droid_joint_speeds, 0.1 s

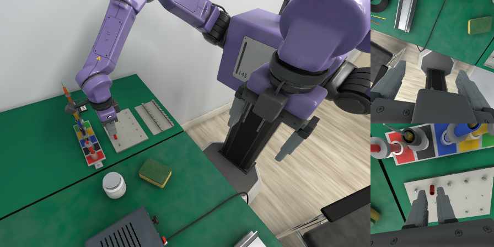R joints 129 27 19 88 122 59 15, 554 -290 68, 0 0 -100, -17 -99 0, 20. L joints 151 34 55 103 -10 -106 86, 431 137 340, 0 0 -100, 0 -100 0, 94. Torso joints 664. Base. Camera 692 182 600, -51 -44 -74, -71 70 7

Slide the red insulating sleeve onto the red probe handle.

[-0.05, 0.00, 0.00, 0.04, -0.02, -0.08, 0.08, 0.79, -0.01, 0.00, 0.00, -0.01, 0.00, 0.00, -0.01, 0.00, 0.000, 0.000, 0.000, 0.00]
